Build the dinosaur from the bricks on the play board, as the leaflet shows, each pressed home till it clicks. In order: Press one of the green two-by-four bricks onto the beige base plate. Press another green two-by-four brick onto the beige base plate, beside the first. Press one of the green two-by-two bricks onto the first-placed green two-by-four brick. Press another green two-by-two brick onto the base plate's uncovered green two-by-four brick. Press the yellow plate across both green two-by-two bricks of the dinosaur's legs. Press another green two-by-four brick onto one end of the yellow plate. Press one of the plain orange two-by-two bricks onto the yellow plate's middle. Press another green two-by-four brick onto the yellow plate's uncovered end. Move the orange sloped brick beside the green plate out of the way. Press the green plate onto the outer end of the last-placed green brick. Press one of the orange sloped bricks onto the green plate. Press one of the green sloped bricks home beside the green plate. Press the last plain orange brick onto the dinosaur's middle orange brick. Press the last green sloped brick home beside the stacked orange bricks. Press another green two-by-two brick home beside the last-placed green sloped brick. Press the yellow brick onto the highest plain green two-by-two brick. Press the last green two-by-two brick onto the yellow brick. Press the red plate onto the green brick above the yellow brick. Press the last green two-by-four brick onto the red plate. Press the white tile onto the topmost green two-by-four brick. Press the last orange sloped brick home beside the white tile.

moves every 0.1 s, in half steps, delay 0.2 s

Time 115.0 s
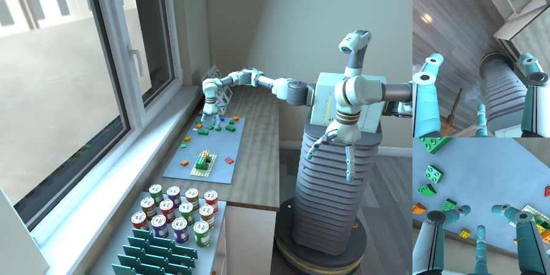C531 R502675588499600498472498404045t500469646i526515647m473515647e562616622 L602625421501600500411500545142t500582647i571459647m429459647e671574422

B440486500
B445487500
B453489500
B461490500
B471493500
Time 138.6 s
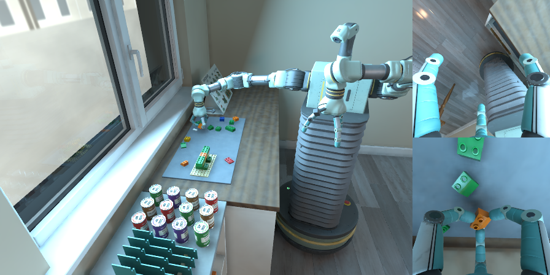C531 R483695618500600500433500426030t500480630i522511632m478510632e548630645 L612625463501600500411500545142t500582647i571459647m429459647e682574467

R508530478
R506524492
R506516499
R503510500
hold
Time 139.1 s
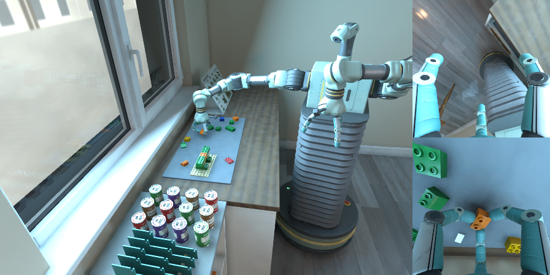C531 R486699606500600500433500426030t500480630i522511632m478511632e546629642 L612625463501600500411500545142t500582647i571459647m429459647e682574467

Ri486497492
hold
Rm514498492
hold
R504496501
Rt500502499
hold
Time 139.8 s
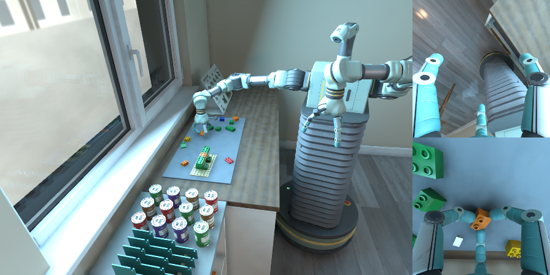C531 R485701606500600500433500426030t500480630i522511632m478511632e546630642 L612625462501600500411500545142t500582647i571459647m429459647e682574467

Ri489497494m510497494
Rt500501500i496499499m504499499
Rt500499500i501500500m499500500
Rt500498500i502501500m498501500
Rt500496500i503502500m497502500
Rt500495500i504503500m496503500
Rt500492501i504503500m496503500
Rt500493501i503503500m497503500
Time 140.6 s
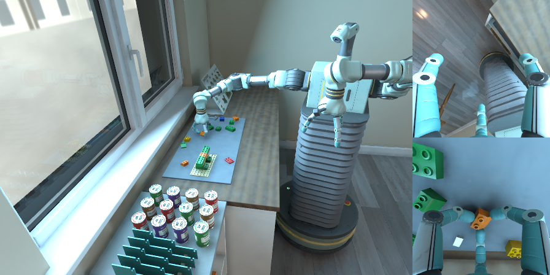C531 R486701606500600500433500426034t500478631i524512633m476512632e546630642 L612625463501600500411500545142t500582647i571459647m429459647e682574467

Rt500495501
Rt500497501
hold
hold
R503480505
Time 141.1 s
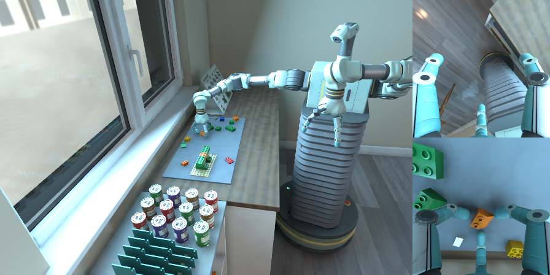C531 R486701606500600500433500426048t500468632i528516633m472516633e546630642 L612625463501600500411500545142t500582647i571459647m429459647e682574467

R503460513500502500500
R500422538500508500500
R497388570500514500500e515482525
R492364607500522500500e522474533
R490362639500528500500e522466533
R489388659500532500500e522466531
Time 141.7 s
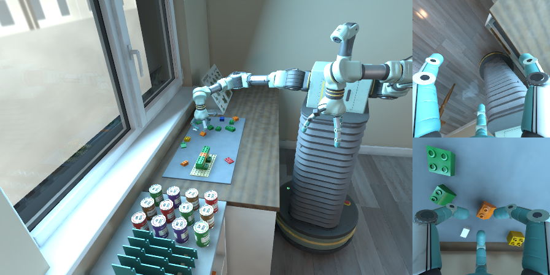C531 R485693610500600500431500427048t500468632i528516633m472516633e547628644 L612625462501600500411500545142t500582647i571459647m429459647e682574467

R488428666500532500500e515466523
R489486649503530500500e510478513
R493536626503526500500e502500504
R494578586
R498600553502510501500
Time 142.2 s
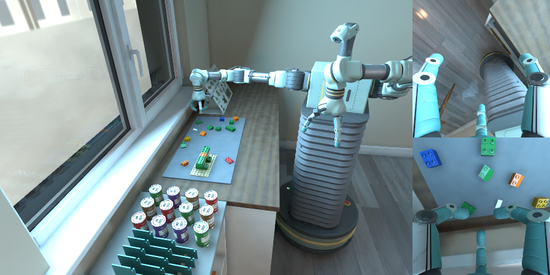C531 R482675637500600499419499441048t500468632i528516633m472516633e552623650 L612625463501600500411500545142t500582647i571459647m429459647e682574467

R500594526
R502574510
R503544503
R504520501
hold
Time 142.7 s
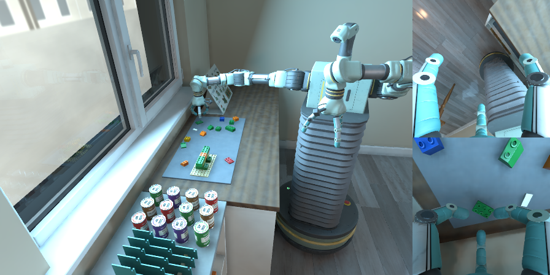C531 R481691648500600500415500448048t500468632i528516633m472516633e552628650 L612625463501600500411500545142t500582647i571459647m429459647e682574467

hold
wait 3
Rt500498502i501501502m498501502
Rt500489509i510506509m489507509
Rt500470515i526515515m473516515
Rt500459512i534520512m466520512
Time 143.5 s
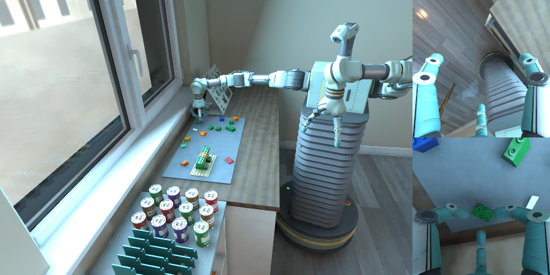C531 R481694648500600500415500448049t500468633i528516633m472516633e552629650 L612625463501600500411500545142t500582647i571459647m429459647e682574467

Ri530518504m470517504
Rt500480499i518511499m482510499
Rt500491498
hold
Rt500498499
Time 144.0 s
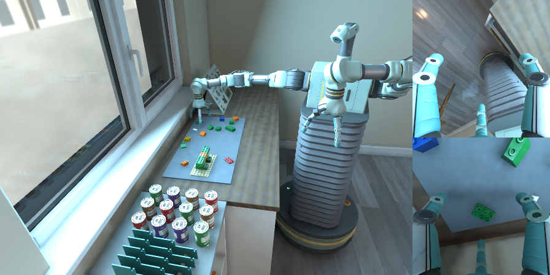C531 R481694648500600500415500448141t500423648i568540647m431540647e552629650 L612625463501600500411500545142t500582647i571459647m429459647e682574467

Rt500512500i493496500m508496500
Rt500513500i489494500m511494500
Rt500511499i491495499m509495499
Rt500506499i492495499m509495499
Rt500505500i491494500m510494500
